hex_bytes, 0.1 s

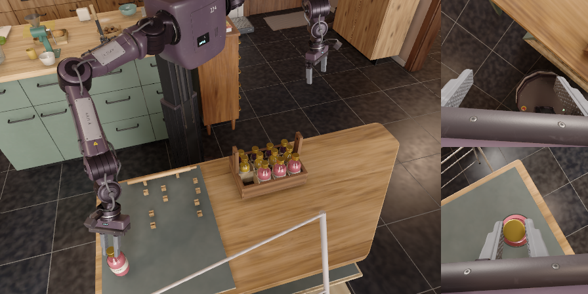R -380 904 455, -8 87 -49, -99 0 16, 27. L 386 787 1202, 13 99 -11, -67 0 -75, 110. Base. Camera 1070, -3 71 70, 100 5 0

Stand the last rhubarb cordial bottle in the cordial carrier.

7C17267B586A7FE742FFF800800800800800800000800800800
